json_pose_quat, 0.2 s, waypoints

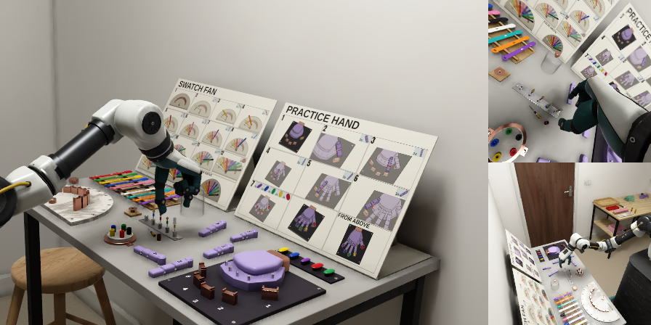R 530 -366 77, 0 1 -100, 100 7 0, 31, tips 15 15 124, 15 78 125, 6 44 74, -10 40 66, -21 39 59. Base. Camera -200 -1371 509, 65 71 -26, 75 -66 5
{"arm": {"position": [0.530, -0.366, 0.077], "rotation": [0.002, -0.682, -0.731, -0.003], "gripper": 0.031, "thumb": [0.015, 0.015, 0.124], "index": [0.015, 0.078, 0.125], "middle": [0.006, 0.044, 0.074], "ring": [-0.010, 0.040, 0.066], "little": [-0.021, 0.039, 0.059]}, "base": [0.000, 0.000, 0.000]}

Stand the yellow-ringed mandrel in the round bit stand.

{"arm": {"rotation": [-0.002, -0.682, -0.731, 0.001], "gripper": 0.017, "thumb": [0.015, 0.025, 0.124], "index": [0.015, 0.066, 0.125]}, "base": [0.000, 0.001, 0.000]}
